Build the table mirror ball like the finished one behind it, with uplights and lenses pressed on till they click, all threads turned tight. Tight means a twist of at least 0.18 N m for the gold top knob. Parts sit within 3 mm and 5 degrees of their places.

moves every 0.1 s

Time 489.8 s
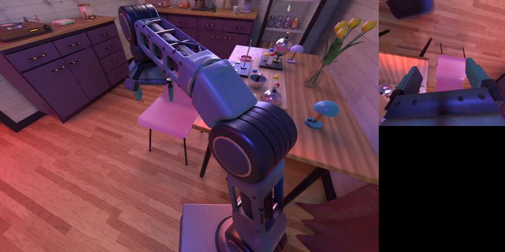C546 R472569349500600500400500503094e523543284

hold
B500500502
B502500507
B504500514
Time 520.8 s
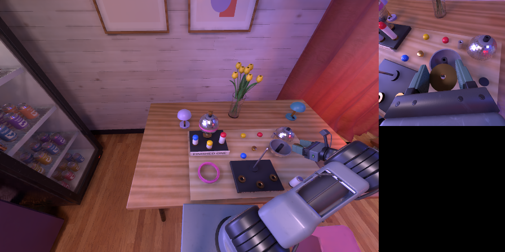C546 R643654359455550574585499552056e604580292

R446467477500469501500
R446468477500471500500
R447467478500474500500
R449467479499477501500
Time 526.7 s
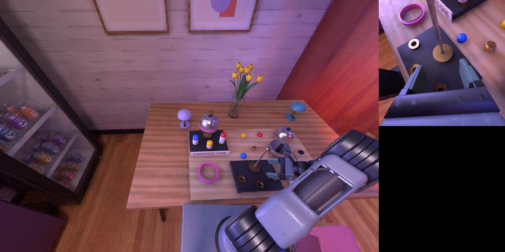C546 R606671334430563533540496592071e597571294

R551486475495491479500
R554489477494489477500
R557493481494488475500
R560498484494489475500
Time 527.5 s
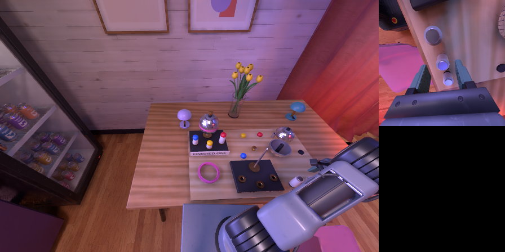C546 R657671321484599505505496600054e601572289

R550516504496493483500
R540514504497495488500
R527510504499497493500
R515507503500498496500
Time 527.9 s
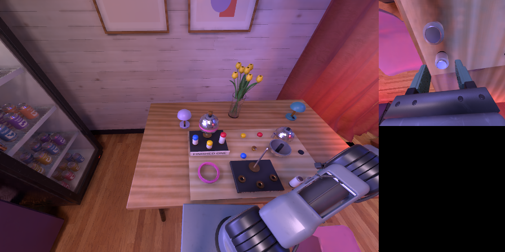C546 R673676322498600501498499600054e606582291

hold
R501501501
hold
hold
R499505500
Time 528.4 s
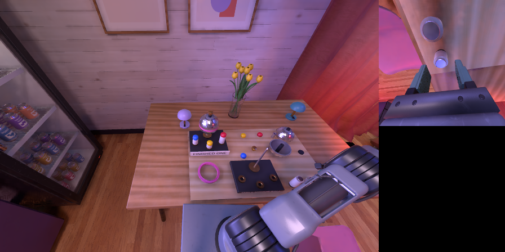C546 R673676323499600501497499600054e606584291

R498510499
R499517499499500500500
R499521500
R499518501
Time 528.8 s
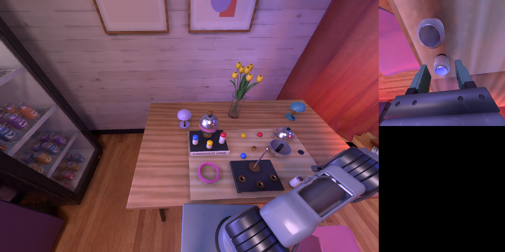C546 R673683322499600500497500600054e608587292

R500512500
R500506499
hold
R500500500
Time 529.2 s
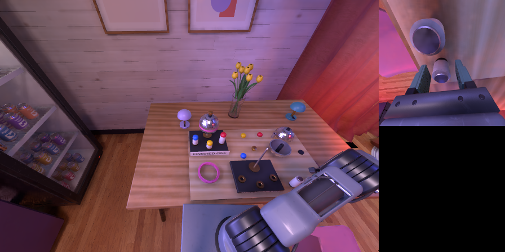C546 R673687322499600500497500600054e609589292

R500500500500500500460
R500500500500500500460
R500500500500500500460
hold
R500500500500500500460
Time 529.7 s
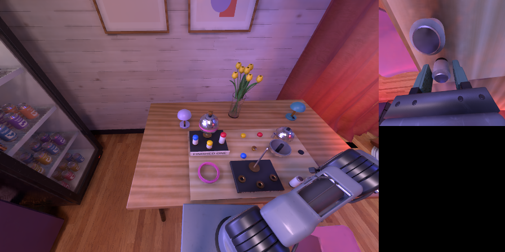C546 R673687322499600500497500600040e609590292

R500500500500500500460
hold
hold
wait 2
R499493500
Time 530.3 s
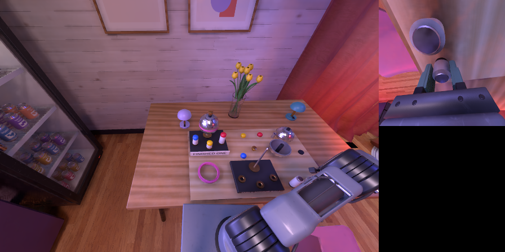C546 R673687322499600500497500600033e609590292

R498484499
R491474493
R482467486
R469465481
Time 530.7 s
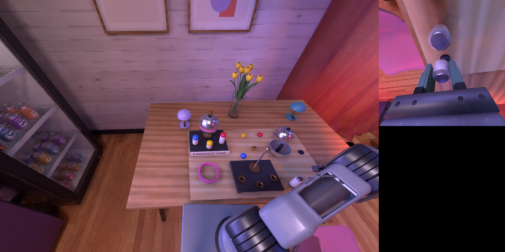C546 R669676319500600500497500600033e604578290

R458468479500500500500
R450476481
R445483484
R442491490
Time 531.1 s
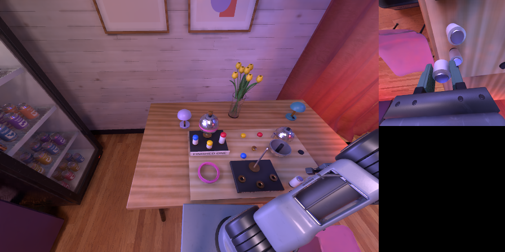C546 R648665311501600500497500600033e590558284

R440498495
R440505501
R441510506
R443514509
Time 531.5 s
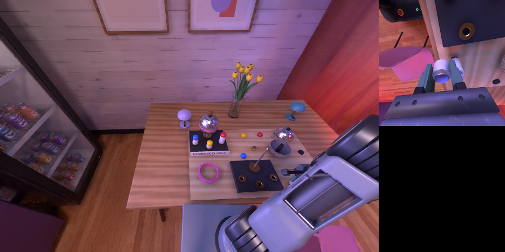C546 R622666312500600500497500600033e577549283

R444516512
R449515513
R456514513
R468510510
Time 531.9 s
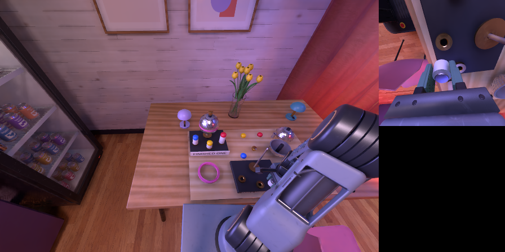C546 R600673318500600500497500600033e570548289

R480505506
R491502503
R497501501
hold
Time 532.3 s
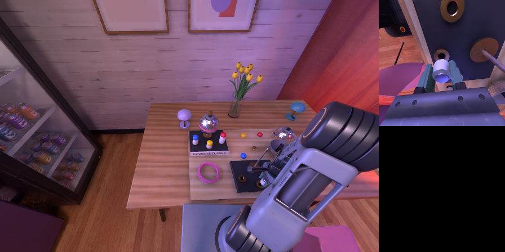C546 R594674319500600500497500600033e568548290

hold
R497502500
R494504500
R495506501
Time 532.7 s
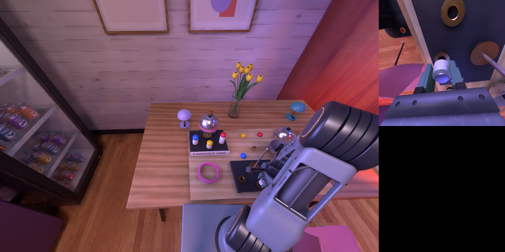C546 R592676319500600500497500600033e568548291

R497508501
R499508500
R500508500
R500509500
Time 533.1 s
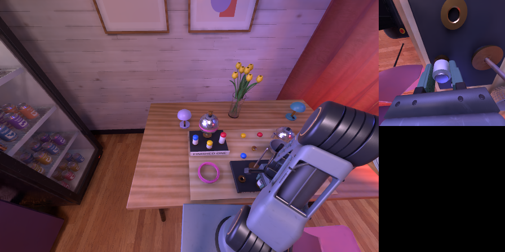C546 R592679320500600500497500600033e570550294

R500511500
R500513500
R500513500
R500512500
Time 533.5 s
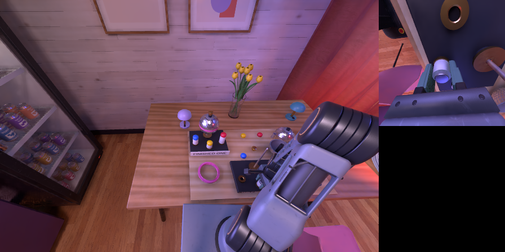C546 R592681320500600500497500600033e572552296

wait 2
R500509500
R500505500
R500502500
R500499500
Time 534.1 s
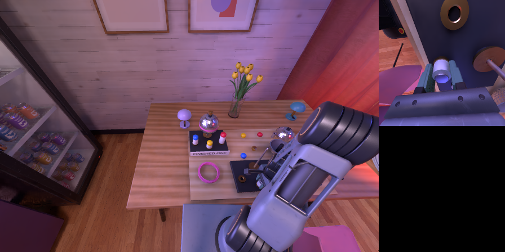C546 R592680320500600500497500600033e571551295

hold
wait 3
R500499500500500500514
hold
hold
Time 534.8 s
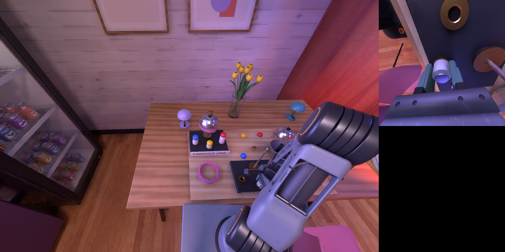C546 R592680319500600500497500600037e571551295

hold
hold
hold
R500496500
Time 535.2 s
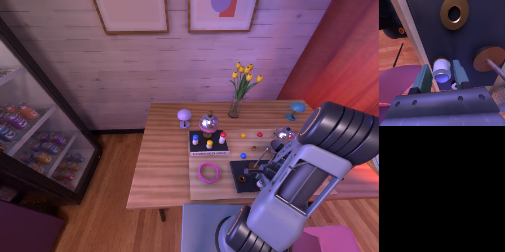C546 R592680319500600500497500600047e571551295

R500490500
R503484499
R509479499
R522478501500500500507
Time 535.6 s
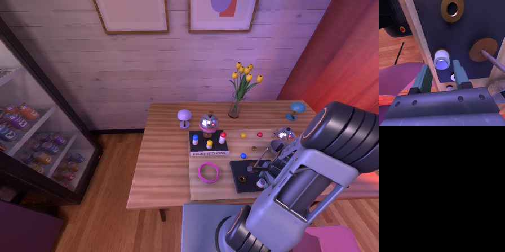C546 R595672319500600500497500600047e568547290

R537480503
R549484504
R554489505
R556493507500495500500
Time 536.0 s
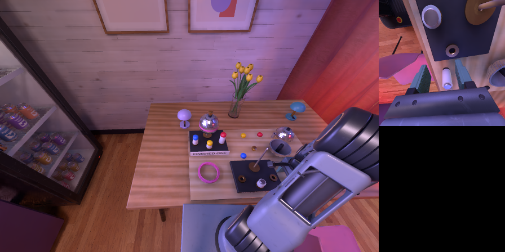C546 R617666321500600500496500600054e573549287

R557497508500487500500
R557501507500480500500
R557505507500475499500
R552509505500475499500
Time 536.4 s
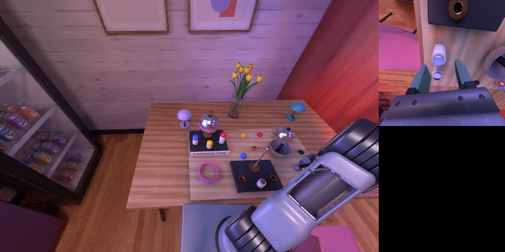C546 R642667323499600500465500594054e586558289

R545513501500479499500
R534513498500485499500
R521511497500491500500
R510507498
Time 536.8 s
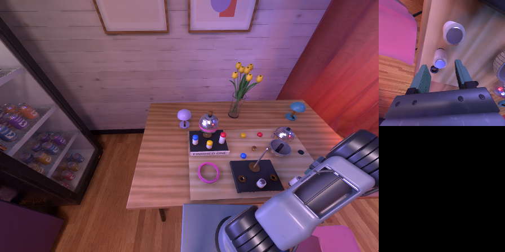C546 R655672322499600500448499585054e596568291

R504503499500499499500
hold
hold
R500505500
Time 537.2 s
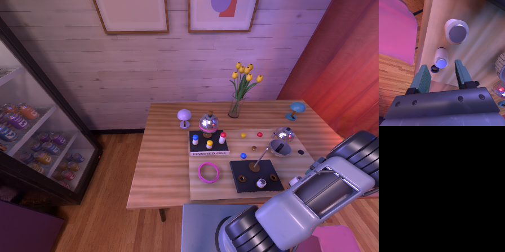C546 R656672322500600500447500585054e597569291

R500511499
R500518499
R499522500
R500519500
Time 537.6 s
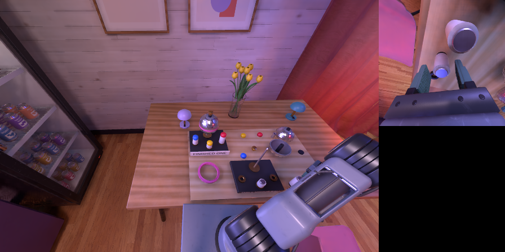C546 R655681322500600500447500585054e599572292

R500513500
R500506500
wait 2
R500500500500500500460
R500500500500500500460
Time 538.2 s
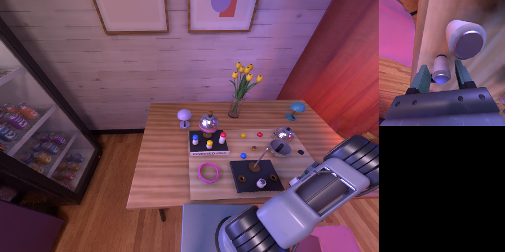C546 R656683322500600500447500585054e600574292

R500500500500500500460
hold
R500500500500500500460
R500500500500500500460
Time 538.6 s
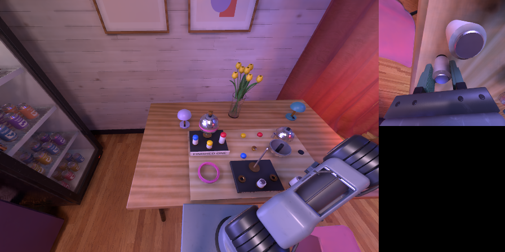C546 R656683322500600500447500585033e600575292

hold
hold
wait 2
R500492500
R499483501
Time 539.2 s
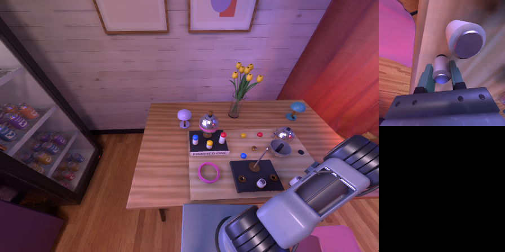C546 R656682322500600500447500585033e600574292

R496470504
R491459508
R478455508
R465457507
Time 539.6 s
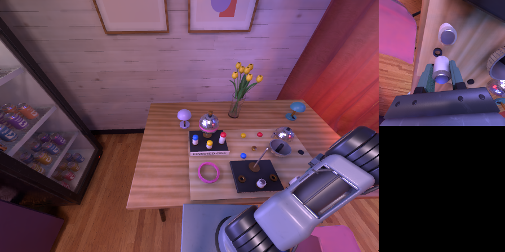C546 R651665325500600500447500585033e592563290

R455464502
R449472496
R445480492
R442487490
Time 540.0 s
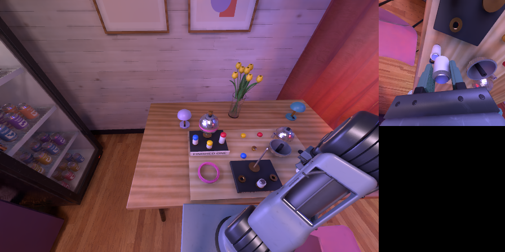C546 R629652324501600500447500585033e575549285

R441495491
R441502492
R442509494
R443516497
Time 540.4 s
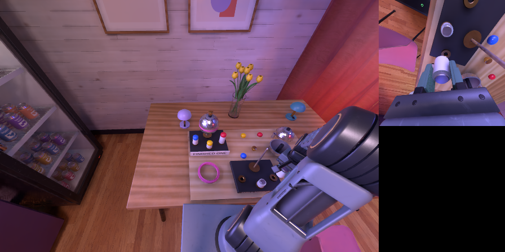C546 R603652321501600500447500585033e560541279

R445523502
R448528506
R455531509
R463530511
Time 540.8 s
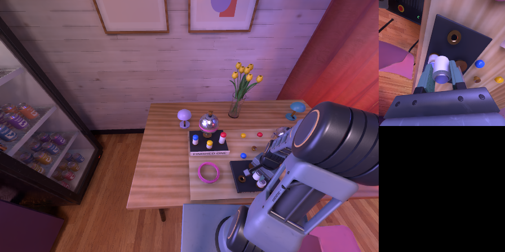C546 R581663324500600500447500585033e556542284

R475523509
R485515506
R493507503
R498502501
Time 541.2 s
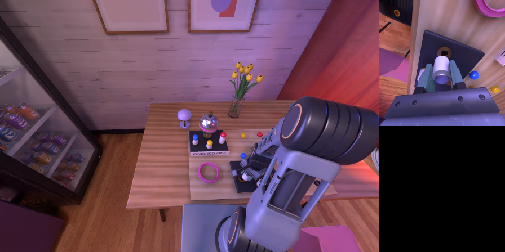C546 R573670327500600500447500585033e556545291

hold
hold
R496503501
R493505502
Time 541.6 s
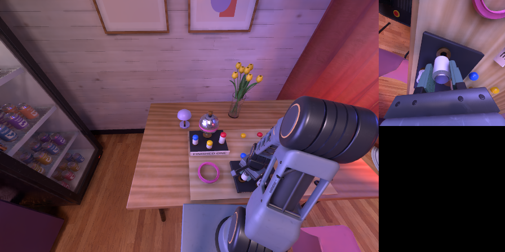C546 R571671327500600500447500585033e556545292

R495507502
R498508501
R499508500
R499508500
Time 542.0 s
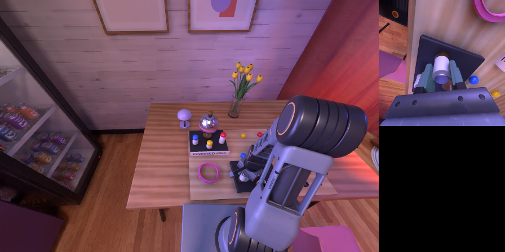C546 R570675327500600500447500585033e556547295

R500510500
R500512500
R500513500
R500515500
